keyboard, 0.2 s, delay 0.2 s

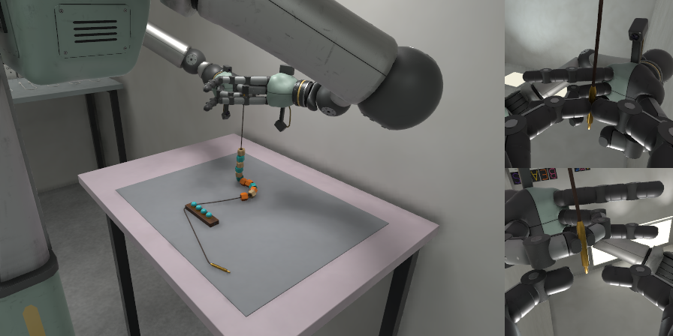R -21 199 897, -87 -2 50, -50 -5 -87, 23, tips 0 -22 129, 23 102 130, 0 19 130, -23 101 130. L -19 228 894, 38 0 -92, 92 0 38, 0, tips 0 11 129, 23 -93 137, 0 -6 131, -23 -92 137. Base. Camera 487, 1 43 90, 100 -2 0

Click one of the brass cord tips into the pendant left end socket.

R> d17 f2 s12 z5 index 0 1 -1 L> r1 thumb 0 -1 -1 middle 0 1 -1
